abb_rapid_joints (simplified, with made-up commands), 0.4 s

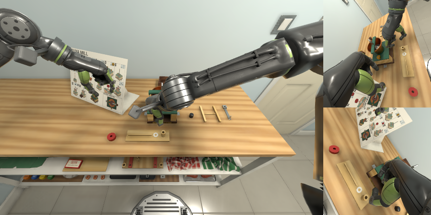R joints 123 20 -112 123 71 -55 84, 392 30 138, 1 0 -100, 87 50 1, 19, tips 17 23 106, 17 70 108, 6 43 74, -10 40 66, -21 39 60. L joints 103 63 -76 106 115 -77 -18, 430 212 244, 0 -1 -100, -43 90 0, 22, tips 15 -21 125, 15 -73 126, 7 -43 74, -10 -40 66, -21 -39 59. Torso joints 406. Base. Head 0 46. Camera 103 2 497, 70 0 -72, 0 -100 0
T_ROB_R: MoveAbsJ [122.8,19.7,-112.1,123.3,70.6,-55.0,84.0], v10, fine, tool0;
T_ROB_R: g_MoveTo 19.1;
T_ROB_R: Set_thumb [16.7,22.8,106.2];
T_ROB_R: Set_index [16.9,70.5,107.8];
T_ROB_R: Set_middle [6.1,43.3,74.4];
T_ROB_R: Set_ring [-10.0,40.3,66.1];
T_ROB_R: Set_little [-21.4,39.2,59.7];
T_ROB_L: MoveAbsJ [102.7,63.0,-76.3,105.8,114.6,-76.8,-17.6], v10, fine, tool0;
T_ROB_L: g_MoveTo 22.2;
T_ROB_L: Set_thumb [15.0,-20.9,124.5];
T_ROB_L: Set_index [15.4,-73.0,125.8];
T_ROB_L: Set_middle [6.6,-43.3,74.4];
T_ROB_L: Set_ring [-9.8,-40.3,65.9];
T_ROB_L: Set_little [-21.4,-38.7,59.1];
Set_torso [406.5];
Set_base [0.0,0.0,0.0];
Set_head [0.1,45.7];

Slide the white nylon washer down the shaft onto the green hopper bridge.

T_ROB_R: MoveAbsJ [113.1,17.3,-117.2,124.2,54.9,-55.7,93.0], v200, fine, tool0;
T_ROB_R: g_MoveTo 17.7;
T_ROB_R: Set_thumb [17.0,24.1,106.3];
T_ROB_R: Set_index [17.3,70.5,107.6];
T_ROB_R: Set_middle [6.2,43.9,74.5];
T_ROB_R: Set_ring [-10.4,40.3,66.3];
T_ROB_R: Set_little [-20.5,39.1,59.7];
T_ROB_L: MoveAbsJ [102.7,63.0,-76.3,105.9,114.6,-76.8,-17.5], v10, fine, tool0;
T_ROB_L: Set_thumb [15.3,-20.7,124.5];
T_ROB_L: Set_index [15.4,-73.6,125.8];
T_ROB_L: Set_middle [6.6,-43.4,74.1];
T_ROB_L: Set_ring [-9.8,-40.2,66.0];
T_ROB_L: Set_little [-20.6,-38.9,58.4];
